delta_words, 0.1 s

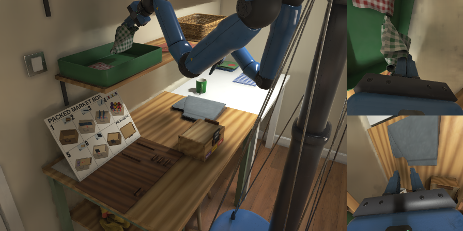R 196 519 1468, -35 91 20, 79 40 -47, 30. L -215 243 1284, -69 59 41, -51 -81 31, 6. Base. Camera 815, 0 48 88, 100 0 0

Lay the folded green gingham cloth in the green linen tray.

R right 0 tipaway 0 L left 15 down 10 away 19 tipnear 1 tipright 2 B500500500
